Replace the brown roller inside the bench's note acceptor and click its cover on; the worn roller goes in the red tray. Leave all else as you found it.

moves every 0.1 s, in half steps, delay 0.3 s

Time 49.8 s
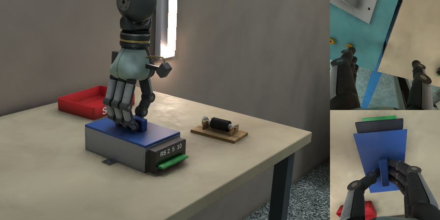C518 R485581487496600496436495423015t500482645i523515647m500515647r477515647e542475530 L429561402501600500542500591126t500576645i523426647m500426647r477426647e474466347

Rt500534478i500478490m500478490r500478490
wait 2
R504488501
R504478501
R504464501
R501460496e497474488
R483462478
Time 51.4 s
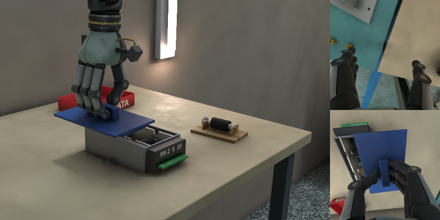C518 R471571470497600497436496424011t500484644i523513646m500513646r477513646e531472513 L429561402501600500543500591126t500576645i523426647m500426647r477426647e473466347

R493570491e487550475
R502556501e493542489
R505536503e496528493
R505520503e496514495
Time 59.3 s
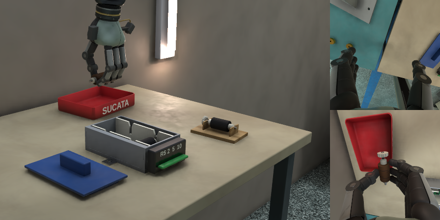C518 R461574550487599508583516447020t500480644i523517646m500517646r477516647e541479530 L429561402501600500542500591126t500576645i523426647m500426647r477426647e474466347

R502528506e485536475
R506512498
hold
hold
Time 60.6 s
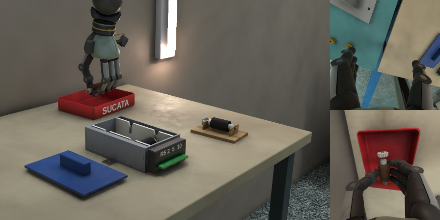C518 R457585562485599509584517449020t500480644i523517646m500517646r477516647e534494521 L429561402501600500543500591126t500576645i523426647m500426647r477426647e474466347

R507498496
hold
R506504498t500515494i500491497m500491497r500490496
R506522498t500504499i500497499m500497499r500497499
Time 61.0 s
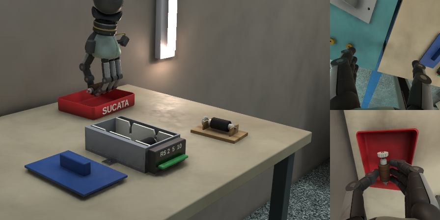C518 R457585562485599509584517449020t500480644i523517646m500517646r477516647e535493523 L429561402501600500543500591126t500576645i523426647m500426647r477426647e474466347

R507538496t500499500i500501500m500501500r500501500
R507536496500502500500
R506524498i500501500m500501500r500501500
R506510498t500500499i500501500m500501500r500501500
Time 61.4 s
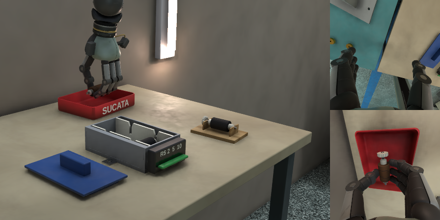C518 R457587562485599509584517449021t500479644i523517646m500517646r477516647e534495522 L429561402501600500542500591126t500576645i523426647m500426647r477426647e474466347

R507502496t500497500i500503500m500503500r500503500
Rt500492500i500508500m500508500r500509499
Rm500507500r500509499
Rt500495501r500506500
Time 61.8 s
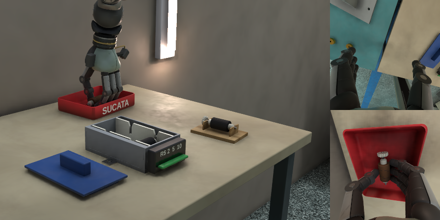C518 R457593561486599509584517448024t500477644i523519647m500519647r477518647e533501519 L429561402501600500543500591126t500576645i523426647m500426647r477426647e474466347

R508494498t500499501i500502500r500502500
R508478498t500497500i500504500m500504500r500504500
R508458498500498500500t500497500i500504500m500504500r500504500
R513438494500490500500
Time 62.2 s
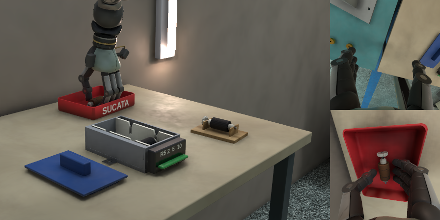C518 R457593561485599509584517448038t500471644i523526647m500526647r477527647e533501519 L429561402501600500542500591126t500576645i523426647m500426647r477426647e474466347

R520428490499480498500m500502500
R541434483499472496500
R559448471496466495500
R571466464497462497500
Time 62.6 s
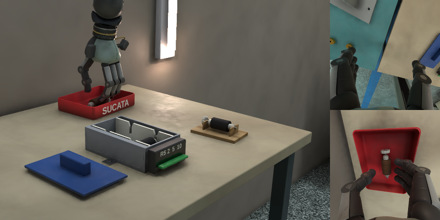C518 R457585561485599509586517451044t500468645i523530647m500530647r477530647e535493523 L429561402501600500543500591126t500576645i523426647m500426647r477426647e474466347

R576484458497462497500
R577494456498462494500
R577498456498462494500
R574500459498464494500
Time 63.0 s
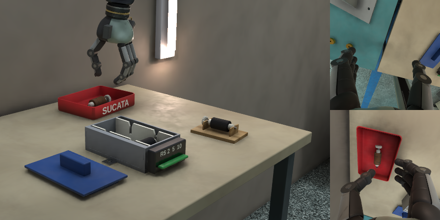C518 R468574556486599505595515473045t500468645i523531647m500531647r477531647e549479537 L429561402501600500543500591126t500576645i523426647m500426647r477426647e474466347

R574498461498464494500
R576498458498462494500
R574498459499464496500e542486517
R576498458499464496500e539486514
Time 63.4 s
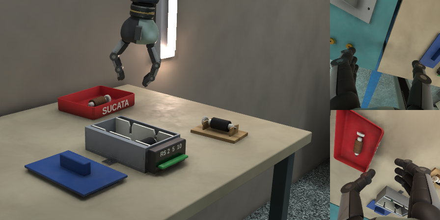C518 R484573547489599501599511501045t500468645i523531647m500531647r477531647e563474546 L429561402501600500543500591126t500576645i523426647m500426647r477426647e473466347

R574498459501464496500
R576498458501462496500e540508516
R574498459501464496500e540514516
R574500461501464496500
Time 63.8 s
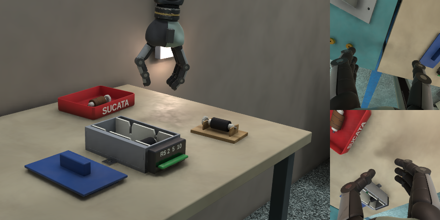C518 R500573538492600498596508528045t500468645i523531647m500531647r477531647e574471551 L429561402501600500543500591126t500576645i523426647m500426647r477426647e473466347

R574500459501464496500
R574502459503464495500
R572508460503464495500
R563522464501466498500
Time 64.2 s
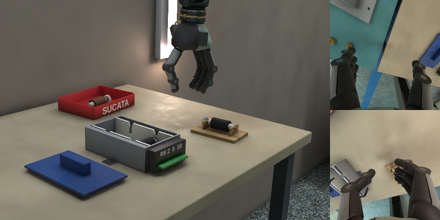C518 R517573530496600498584505554045t500468645i523531647m500531647r477531647e584472555 L429561402501600500543500591126t500576645i523426647m500426647r477426647e473466347

R552532471501470498500
R533534483501476498500
R514530492501484498500
R503524497
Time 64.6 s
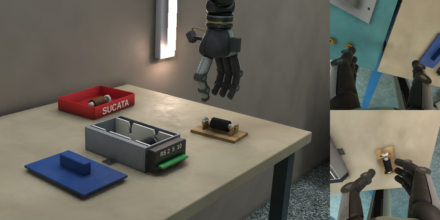C518 R532576521499600499567501575045t500468645i523531647m500531647r477531647e590474556 L429561402501600500542500591126t500576645i523426647m500426647r477426647e473466347

R502518499e494522502
R502510499
hold
hold
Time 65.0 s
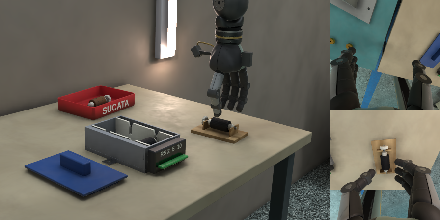C518 R536583519501600500556499583045t500468645i523531647m500531647r477531647e589477557 L429561402501600500543500591126t500576645i523426647m500426647r477426647e473466347

hold
hold
hold
hold
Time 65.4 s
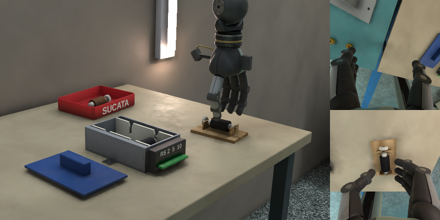C518 R536584519500600500557500582045t500468645i523531647m500531647r477531647e589479557 L429561402501600500543500591126t500576645i523426647m500426647r477426647e473466347

R498498501
R496500501
hold
hold
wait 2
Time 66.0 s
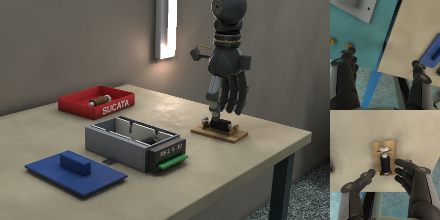C518 R535585519500600500557500582045t500468645i523531647m500531647r477531647e589479557 L429561402501600500543500591126t500576645i523426647m500426647r477426647e473466347

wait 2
R501510502t500503500i500496500m500496500r500496500
R502520506501500502500t500505500i500495500m500495500r500495500
R502524506i500495500m500495500r500495500
R501522502t500505500i500495500m500495500r500495500e496520501
R502522499t500505500i500495500m500495500r500495500e499524502
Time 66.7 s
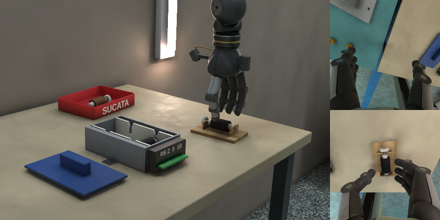C518 R535586520500600500557500582044t500468645i523530647m500530647r477530647e588480557 L429561402501600500543500591126t500576645i523426647m500426647r477426647e473466347

R502518499t500505500i500495500m500495500r500495500e496520501
R501510498t500505500i500495500m500495500r500495500e496510501
Rt500505500i500495500m500495500r500495500
Rt500505500i500495500m500495500r500495500
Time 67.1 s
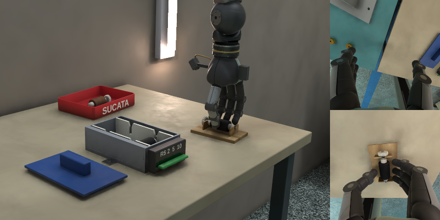C518 R535591521500600500557500582033t500474645i523524647m500524647r477524647e589484557 L429561402501600500542500591126t500576645i523426647m500426647r477426647e474466347

R502498499t500500501i500495500m500495500r500495500
Rt500505499i500497499m500497499r500498499
Rt500514495i500494498m500494498r500494498
Rt500523490i500490496m500490496r500491496
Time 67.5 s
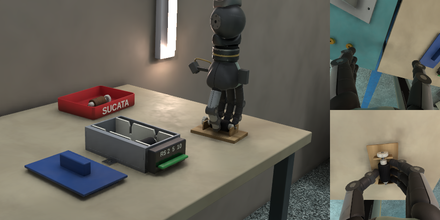C518 R535592520500600500557500582023t500478645i523519647m500519647r477519647e588485557 L429561402501600500542500591126t500576645i523426647m500426647r477426647e473466347

Rt500524489i500489496m500489496r500489496
Rt500524489i500487495m500487495r500487495
Rt500523490
hold
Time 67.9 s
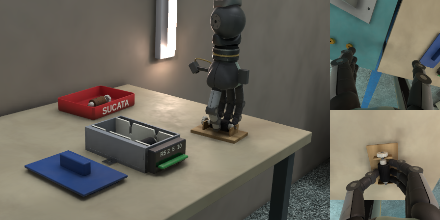C518 R535593520500600500557500582020t500479645i523517647m500518647r477517647e588485557 L429561402501600500542500591126t500576645i523426647m500426647r477426647e473466347

R502496499
R502484499
R501468498500502500500
R499446496498512501500
R490428494499526502500
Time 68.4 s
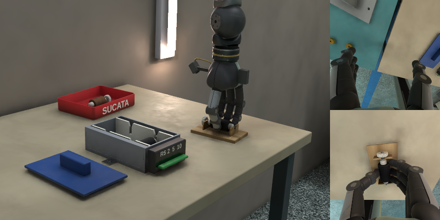C518 R535592521500600500557500582020t500480644i523517647m500517647r477517646e588485557 L429561402501600500543500591126t500576645i523426647m500426647r477426647e473466347

R468430482499544502500
R442442470497560503500
R422462459497566503500
R413482455497568505500e416486473
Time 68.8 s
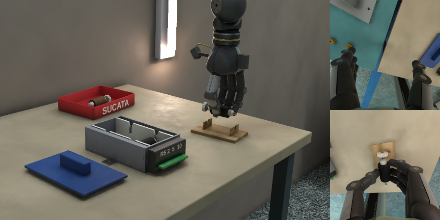C518 R534582520499600499564501577020t500480644i523517647m500517647r477517646e591481558 L429561402501600500543500591126t500576645i523426647m500426647r477426647e473466347

R413494455497568505500
R413496454500568506500
R416498452500568506500
R417500454500568506500
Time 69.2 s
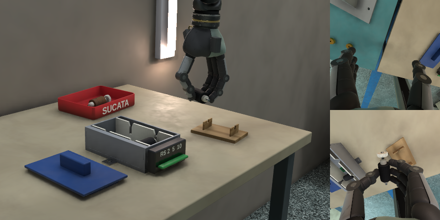C518 R518573512495600498592505539020t500480644i523517647m500517647r477517646e578477554 L429561402501600500542500591126t500576645i523426647m500426647r477426647e473466347

R413500454502568506500e415504447
R413502454502566506500e413486433
R422508459504560505500e424492434
R434514464504554505500e433512438
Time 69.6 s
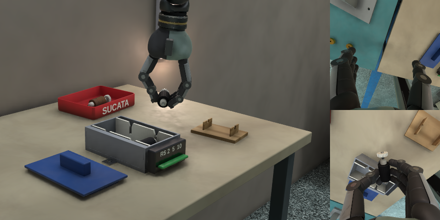C518 R499573502491600501599509488020t500480644i523517647m500517647r477517646e560478545 L429561402501600500543500591126t500576645i523426647m500426647r477426647e473466347

R461522478504540505500e455522456
R483524490501524504500
R498522501
R503516503501502502500
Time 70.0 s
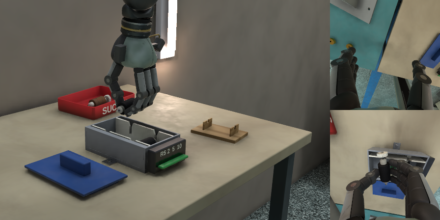C518 R481575493490599507583512446020t500480644i523517647m500517647r477517646e543478531 L429561402501600500542500591126t500576645i523426647m500426647r477426647e474466347

R502508501
hold
hold
hold
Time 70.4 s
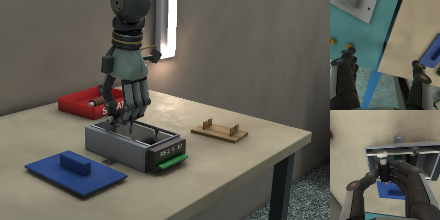C518 R479580492489599509576514437020t500480644i523517647m500517647r477517646e540481528 L429561402501600500543500591126t500576645i523426647m500426647r477426647e474466347

hold
R504498501
hold
R504500501
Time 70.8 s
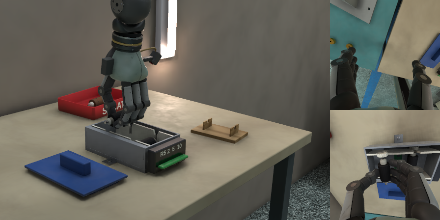C518 R478581491489599509577514437020t500480644i523517647m500517647r477517646e539482528 L429561402501600500542500591126t500576645i523426647m500426647r477426647e474466347

R505504503498502501500
R505508505498504499500
R505510505
R504510501
R502508499
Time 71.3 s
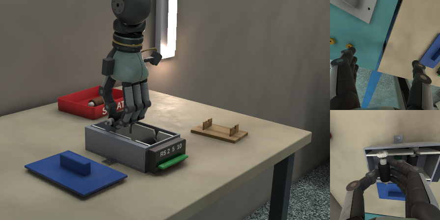C518 R479581492489599509576514437020t500480644i523517647m500517647r477517646e540482529 L429561402501600500543500591126t500576645i523426647m500426647r477426647e474466347

R502508499
R502510501
R502510501
R502510501
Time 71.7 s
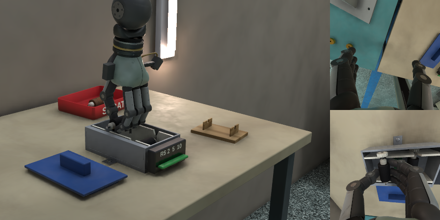C518 R479584492490599508576513436020t500480644i523517647m500517647r477517646e540484529 L429561402501600500543500591126t500576645i523426647m500426647r477426647e474466347

R504510501
R504508499
R504510501
R504512501
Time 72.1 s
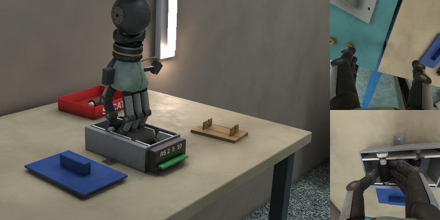C518 R479586492490599508576513436020t500480644i523517647m500517647r477517646e539485528 L429561402501600500543500591126t500576645i523426647m500426647r477426647e474466347

R504512501
R504512501
R504512501
R504510501
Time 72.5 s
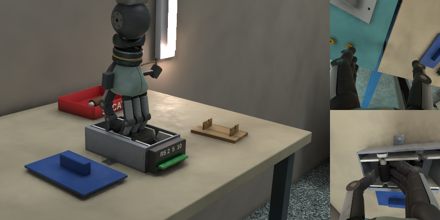C518 R479589492490599508575513436020t500480644i523517646m500517647r477517646e539487528 L429561402501600500542500591126t500576645i523426647m500426647r477426647e474466347

R504506501
hold
hold
Rt500519492i500489496m500489496r500490497
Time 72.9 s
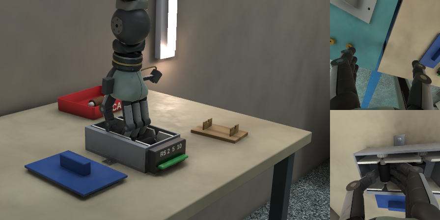C518 R479591492490599508575513436020t500480644i523517646m500517647r477517646e539488528 L429561402501600500543500591126t500576645i523426647m500426647r477426647e474466347

Rt500508498i500495499m500495499r500496499
R504498501t500499500i500501500m500501500r500501500
hold
Ri500501500m500501500r500501500
Rt500500499i500501500m500501500r500501500
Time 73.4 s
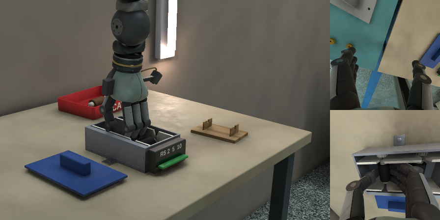C518 R479591492490599508575513436021t500479645i523517647m500517647r477517646e539488528 L429561402501600500543500591126t500576645i523426647m500426647r477426647e474466347

Rt500499500i500502500m500502500r500502500
Rt500495500i500507500m500507500r500507500
R504496501t500490500i500510500m500509500r500509500
R502490499t500492500
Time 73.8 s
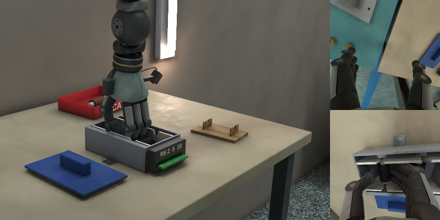C518 R479591492490599508576513436024t500477645i523519647m500519647r477519647e539488528 L429561402501600500542500591126t500576645i523426647m500426647r477426647e474466347

R502478499t500496500
R502464499r500502500
R502452499500506500500t500501500
R501446496499516498500e495464491
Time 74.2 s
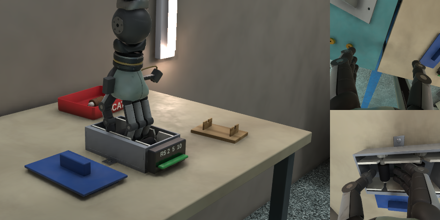C518 R479590492490599508576513436040t500469645i523528647m500527647r477527647e539488528 L429561402501600500543500591126t500576645i523426647m500426647r477426647e474466347

R493448481497536497500e482456472
R485456467495554495500e467454449
R475470455495564495500e463464440
R471482448495566497500e462484438
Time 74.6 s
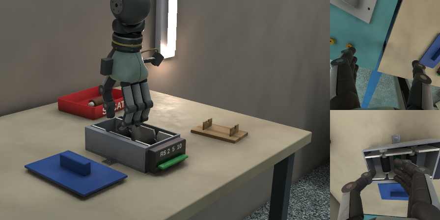C518 R479580491491599509570512429041t500470645i523529647m500528647r477528647e539482528 L429561402501600500543500591126t500576645i523426647m500426647r477426647e474466347

R473490445493566498500e466502443
R475494447491566498500e471502448
R475498447492566500500e472512450
R473500447494564502500e476524457
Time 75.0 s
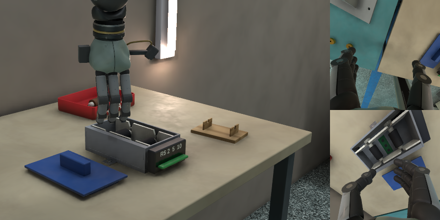C518 R473574481498600507529507405041t500470645i523529647m500528647r477528647e532474517 L429561402501600500542500591126t500576645i523426647m500426647r477426647e473466347

R474504445492566502500e478522456
R475506447492564502500e480518456
R477510453493560504500e484520463
R483516461495552504500e489528476
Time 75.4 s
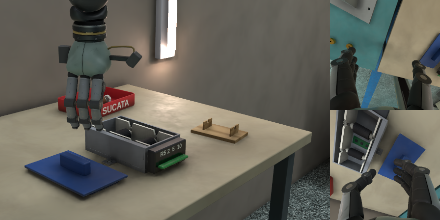C518 R467575469500600501480501402041t500470645i523529647m500528647r477528647e527477506 L429561402501600500543500591126t500576645i523426647m500426647r477426647e473466347

R492518477497538503500
R497516490497524503500
R501516498499512502500
R502516501
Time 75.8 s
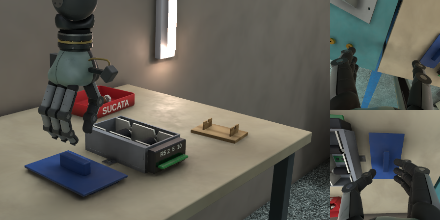C518 R462578459498600497442496419041t500470645i523529647m500528647r477528647e523481499 L429561402501600500542500591126t500576645i523426647m500426647r477426647e474466347

hold
R504502501
hold
hold
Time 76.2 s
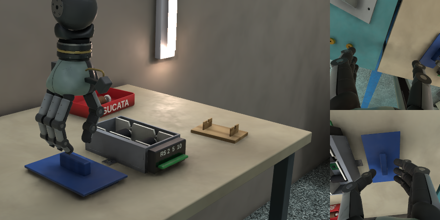C518 R461581458496600497435495424041t500470645i523529647m500528647r477528647e523485499 L429561402501600500543500591126t500576645i523426647m500426647r477426647e474466347

hold
hold
hold
R505498503
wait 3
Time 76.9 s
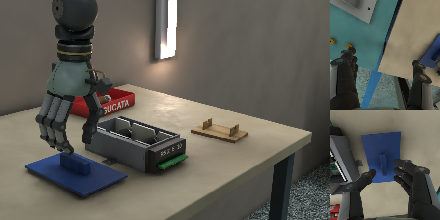C518 R461581458496600497436495424041t500470645i523529647m500528647r477528647e523485499 L429561402501600500542500591126t500576645i523426647m500426647r477426647e474466347

R502514501498500501500t500504500i500496500m500496500r500496500
R502530501t500505500i500494500m500494500r500495500
R503536503t500505500r500495500
R502534501t500505500i500494500m500494500r500495500
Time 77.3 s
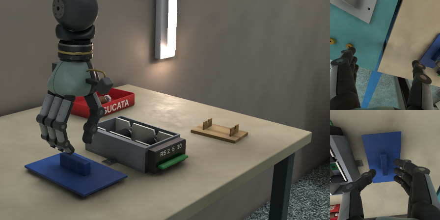C518 R461581458496600497436495424041t500470645i523529647m500528647r477528647e523485499 L429561402501600500543500591126t500576645i523426647m500426647r477426647e474466347

R504530501t500505500i500494500m500494500r500495500
R504524501t500505500i500494500m500494500r500495500
R504514501t500505500i500494500m500494500r500495500
Rt500505500i500494500m500494500r500495500
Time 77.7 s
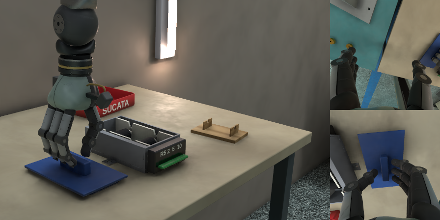C518 R461589458497600496436494424030t500475645i523523647m500522647r477523647e523490499 L429561402501600500543500591126t500576645i523426647m500426647r477426647e474466347

Rt500505500i500494500m500499500r500495500
Rt500505500i500494500r500495500
Rt500501500i500499499r500498500
Rt500514494i500491496m500490497r500493497
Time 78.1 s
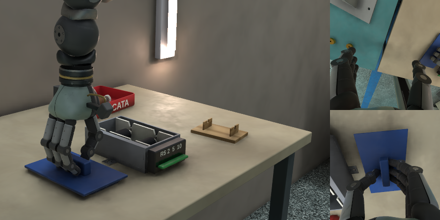C518 R461592458496600496436494424018t500480645i523516647m500516647r477517647e523492498 L429561402501600500543500591126t500576645i523426647m500426647r477426647e474466347

Rt500528485i500484492m500483493r500485493
Rt500537476i500478489m500478490r500479490
Ri500479490
hold
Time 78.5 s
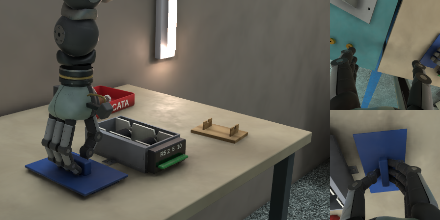C518 R461592458496600496436494424013t500483645i523513647m500514647r477514647e523492498 L429561402501600500542500591126t500576645i523426647m500426647r477426647e474466347

Rt500535478i500479490
R502494499
R502478501
R502458501
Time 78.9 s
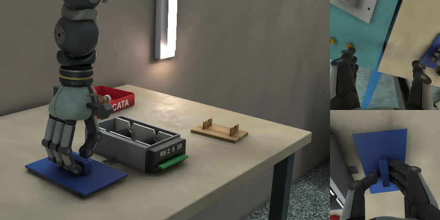C518 R461592458496600496436494424011t500484644i523513646m500513646r477514646e523492498 L429561402501600500543500591126t500576645i523426647m500426647r477426647e474466347

R504432501
R507414504e505450509
R520410521e513442525
R539424543e528432548
